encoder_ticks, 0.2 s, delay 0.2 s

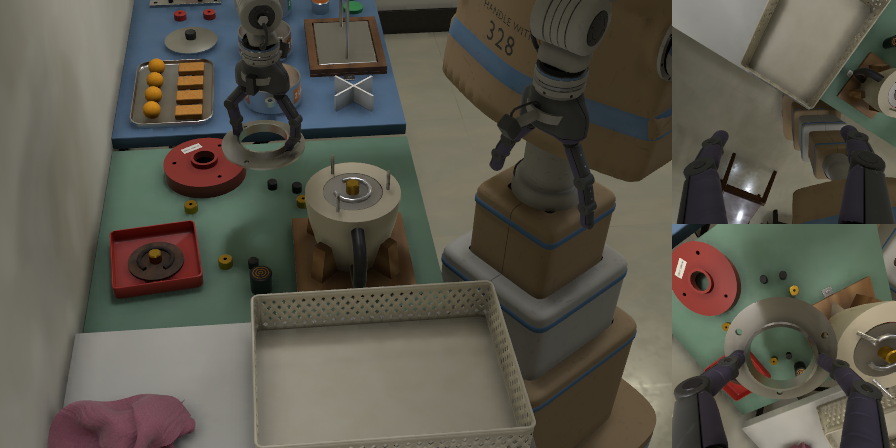R joints 115 38 -118 105 -73 14 38, 398 -295 207, 1 0 -100, -44 90 0, 80, tips 0 -52 146, 0 45 146. L joints 149 27 -119 114 -70 46 -98, 332 222 381, 0 0 -100, 0 -100 0, 126, tips 0 75 146, 0 -74 147. Torso joints 481. Base. Camera 1102 774 1103, -47 -59 -65, -78 63 0
3359,2480,709,3238,1218,2210,2480,80,0,-52,146,0,45,146,3740,2353,693,3343,1251,2566,931,126,0,75,146,0,-74,147,481,0,0,2048

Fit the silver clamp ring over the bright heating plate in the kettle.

3420,2357,737,3345,1259,2263,2710,65,0,-35,145,0,22,143,3742,2352,693,3341,1250,2568,929,126,0,75,146,0,-74,147,479,0,0,2048
